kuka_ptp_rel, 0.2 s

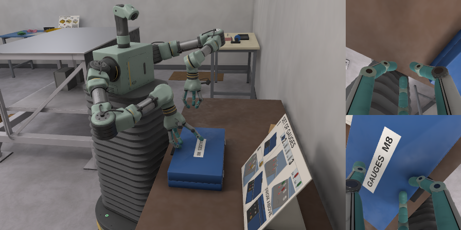R joints 66 45 -70 126 -154 112 16, 461 -168 91, 29 11 -95, -88 -36 -31, 72, tips 0 -88 144, 19 10 146, -19 10 145. L joints 106 37 -108 136 -113 89 63, 342 140 141, 0 0 -100, 99 -13 0, 31, tips 0 23 147, 20 -12 146, -20 -12 147. Torso joints 348. Base. Camera 1071 -1143 735, -51 76 -40, 84 54 -4

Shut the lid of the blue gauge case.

R: PTP_REL {A1 -0.05, A2 0.06, A3 0.00, A4 0.08, A5 -0.02, A6 -0.02, A7 0.03}
R: GRIP(74.2)
R: SET_middle({middle_x 1.1, middle_y -0.9, middle_z 0.2})
L: GRIP(30.8)
